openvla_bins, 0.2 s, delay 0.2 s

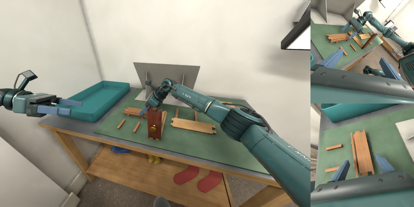R -65 29 605, -63 55 55, 26 -52 81, 78. L -298 14 377, 91 17 38, 35 19 -92, 110. Base. Camera 408, 0 -85 -53

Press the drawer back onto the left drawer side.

120 135 134 127 128 127 182 128 128 128 128 128 128 255 128 128 128
